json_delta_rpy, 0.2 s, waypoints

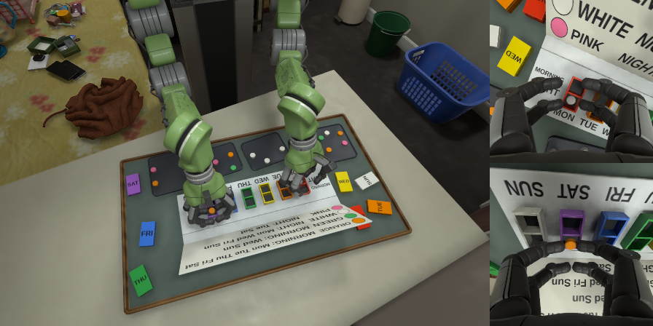R 602 -134 35, 34 4 -94, -10 99 0, 14, tips 18 -16 130, 18 14 131, -18 9 131, -18 -9 131. L 569 124 35, 31 14 -94, 40 -92 0, 25, tips 18 21 131, 18 -20 131, -18 -19 130, -18 19 130. Base. Camera 810 -107 666, -48 12 -87, 23 97 0

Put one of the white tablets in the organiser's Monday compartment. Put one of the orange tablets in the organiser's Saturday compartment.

{"right": {"position": {"x": -2.5, "y": 0.4, "z": 6.2}, "grip": 0.25, "thumb": {"thumb_x": 0.0, "thumb_y": -8.6, "thumb_z": 0.6}, "index": {"index_x": 0.0, "index_y": 9.7, "index_z": 0.0}, "middle": {"middle_x": 0.0, "middle_y": 11.5, "middle_z": 0.0}, "ring": {"ring_x": 0.0, "ring_y": -11.5, "ring_z": 0.0}}, "left": {"position": {"x": -3.4, "y": 3.0, "z": 6.8}, "rotation": {"roll": 0.0, "pitch": 0.1, "yaw": 1.0}, "grip": 0.21, "thumb": {"thumb_x": 0.0, "thumb_y": 0.1, "thumb_z": 0.5}, "index": {"index_x": 0.0, "index_y": -0.3, "index_z": -0.1}, "middle": {"middle_x": 0.0, "middle_y": -1.2, "middle_z": 0.2}, "ring": {"ring_x": 0.0, "ring_y": 1.1, "ring_z": 0.1}}, "base": {"forward": 0.1, "left": 0.0, "turn_left": 0.0}}
